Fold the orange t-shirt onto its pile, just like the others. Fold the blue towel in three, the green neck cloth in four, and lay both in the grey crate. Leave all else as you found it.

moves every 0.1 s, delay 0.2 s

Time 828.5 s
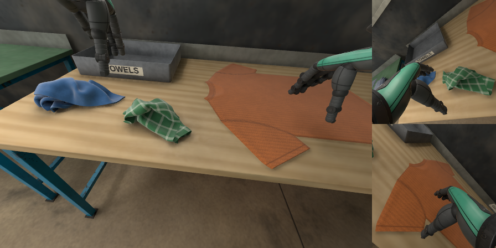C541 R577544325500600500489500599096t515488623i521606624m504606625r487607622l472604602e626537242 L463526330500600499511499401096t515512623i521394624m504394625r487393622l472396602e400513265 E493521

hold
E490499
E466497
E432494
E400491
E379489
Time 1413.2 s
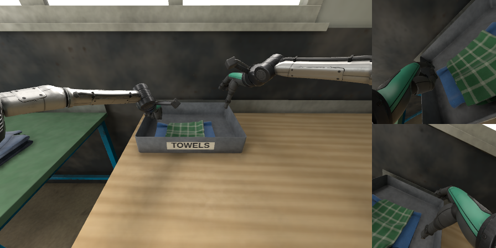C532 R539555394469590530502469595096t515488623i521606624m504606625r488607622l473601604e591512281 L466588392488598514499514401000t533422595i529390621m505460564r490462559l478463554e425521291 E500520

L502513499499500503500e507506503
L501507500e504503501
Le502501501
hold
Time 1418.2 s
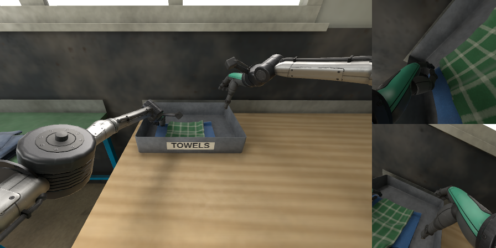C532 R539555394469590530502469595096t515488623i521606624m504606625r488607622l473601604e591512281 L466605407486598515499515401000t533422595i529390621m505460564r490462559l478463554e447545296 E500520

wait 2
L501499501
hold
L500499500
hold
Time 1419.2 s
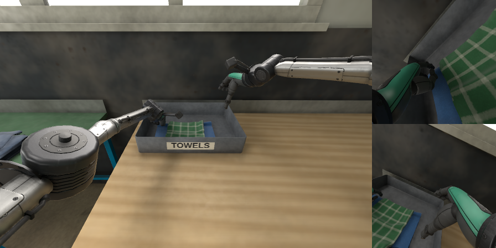C532 R539555394469590530502469595096t515488623i521606624m504606625r488607622l473601604e591512281 L467605407486598515499515401000t533422595i529390621m505460564r490462559l478463554e447545296 E500520

L498483498501500498500
L497481499502501497500
L498480499502501496500
L497479498502501494500e480484498
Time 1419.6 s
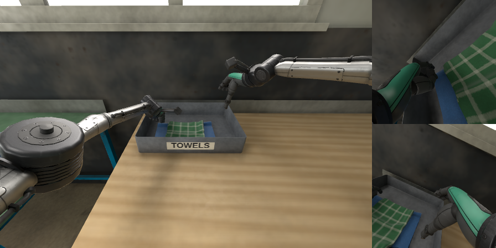C532 R539555394469590530502469595096t515488623i521606624m504606625r488607622l473601604e591512281 L466598407488598517499517402000t533422595i529390621m505460564r490462559l478463554e440539296 E500520

L496478497502502493500e478483497
L494479495501502493500
L493479493501501493500
L493480493502501493500
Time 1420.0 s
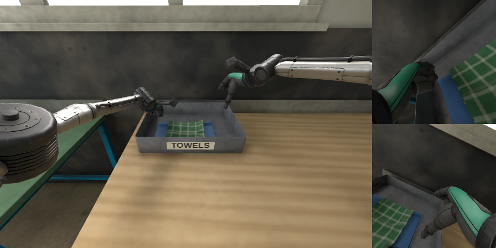C532 R539555394469590530502469595096t515488623i521606624m504606625r488607622l473601604e591512281 L465590407496598520499520402000t533422595i529390621m505460564r490462559l478463554e433534295 E500520

L494480493502502494500
L494482492501502494500
L493484492501501494500
L494487493501501495500
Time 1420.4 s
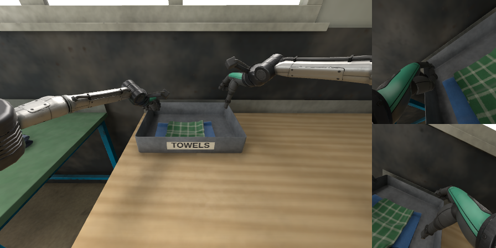C532 R539555394469590530502469595096t515488623i521606624m504606625r488607622l473601604e591512281 L463582404506597523499523403000t533422595i529390621m505460564r490462559l478463554e423529293 E500520

L495489494501501497500
L497493496501501498500
hold
hold
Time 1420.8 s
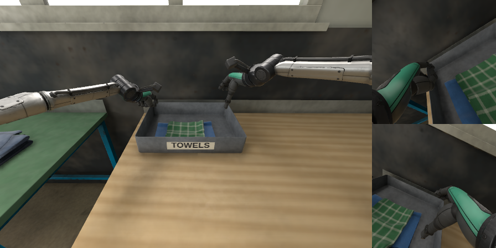C532 R539555394469590530502469595096t515488623i521606624m504606625r488607622l473601604e591512281 L461576401513596524499525403000t533422595i529390621m505460564r490462559l478463554e416527290 E500520

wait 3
L500500500
hold
hold
L500500499
hold
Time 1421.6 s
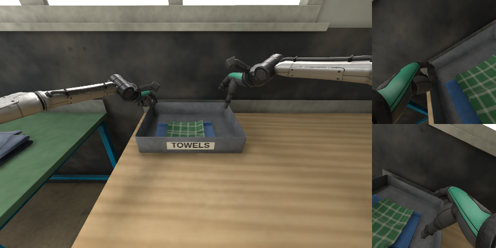C532 R539555394469590530502469595096t515488623i521606624m504606625r488607622l473601604e591512281 L460576401514596525499525403000t533422595i529390621m505460564r490462559l478463554e415527289 E500520

hold
Lt500502502
Lt499516516i498501501m500502511r500501503l500500501
Lt494543529i495502502m500490540r500502526l502505511
Lt489568527i493503502m499459556r497473558l500494540
Lt486569512i495503502m499436544r497438556l495460552
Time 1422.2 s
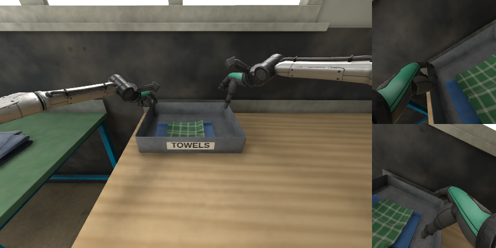C532 R539555394469590530502469595096t515488623i521606624m504606625r488607622l473601604e591512281 L460576401514596525499525403000t533426600i528390621m505461567r490462559l478463555e415527289 E500520

Lt488548499m499447518r498437531l494434533
Lt492524496l495442505
Lm500490499r500484498l497474495
Lt499503499m500496500r500491498l500492496
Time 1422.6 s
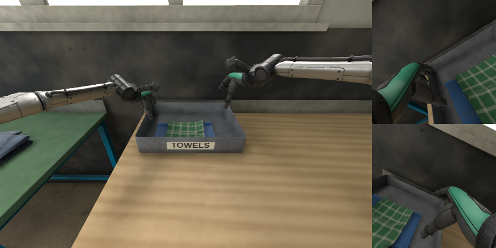C532 R539555394469590530502469595096t515488623i521606624m504606625r488607622l473601604e591512281 L460576401514596525499525403090t519503625i522393624m504403626r487411624l476426610e415527289 E500520

Ll500496498 B498500500
B490500500
B480500500
B469500500
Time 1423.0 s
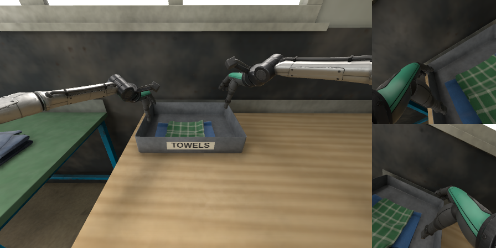C532 R539555394469590529502470595096t515488623i521606624m504606625r488607622l473601604e591512280 L460576401514596525499525403096t515512623i522394624m504394625r487394622l472398603e415527289 E500520

B460500499
B452500499
B445500500
B439499500
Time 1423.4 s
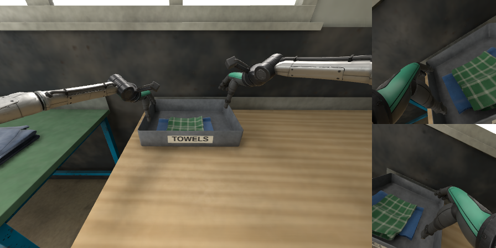C532 R539555394469590529502470595096t515488623i521606624m504606625r488607622l473601604e591512280 L460576400514596524499525403096t515512623i522394624m504394625r487393621l472396602e415527289 E500520

B435499499
B433500499
L500498499 B433500499
B435500499
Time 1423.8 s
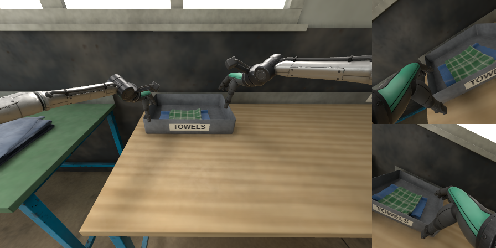C532 R539555394469590529502470595096t515488623i521606624m504606625r488607622l473601604e591512280 L460576400514596524499525403096t515512623i522394624m504394625r487393621l472396602e415527289 E500520

B438500500
B443500500
B450499499
B458500499
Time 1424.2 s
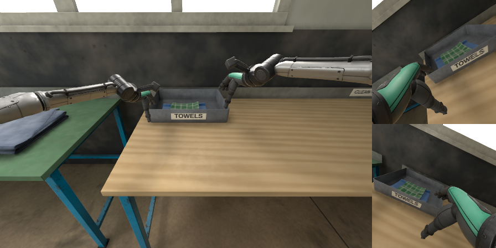C532 R539554394469590530502469595096t515488623i521606624m504606625r488607622l473601604e591512278 L460575401514596525499525403096t515512623i522394624m504394625r487393621l472396602e415527287 E500520

B468500500
B478500500
B489500500
hold
